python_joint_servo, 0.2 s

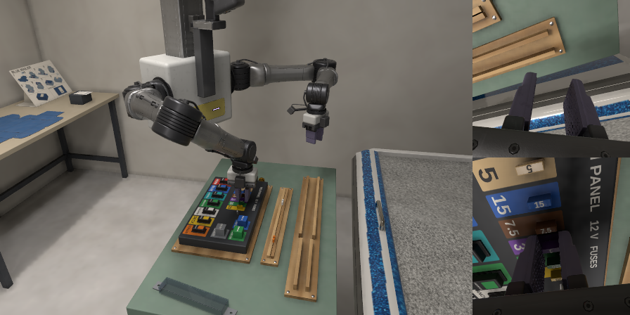R joints 100 21 -128 125 -103 57 -16, 357 -76 50, 0 0 -100, 86 51 0, 19. L joints 89 59 -90 125 -91 89 -113, 419 251 179, 0 0 -100, 0 100 0, 33. Torso joints 363. Base. Camera 1081 -819 705, -64 63 -44, 71 70 -2
right.servo_j([1.751, 0.361, -2.227, 2.185, -1.793, 0.994, -0.271])
right.gripper.move(0.019)
left.servo_j([1.550, 1.022, -1.574, 2.188, -1.595, 1.558, -1.975])
left.gripper.move(0.033)
torso.move(0.363)
base.move(0.000, 0.000, 0.000)

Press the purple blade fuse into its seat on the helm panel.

right.servo_j([1.754, 0.362, -2.226, 2.188, -1.789, 0.995, -0.272])
right.gripper.move(0.030)
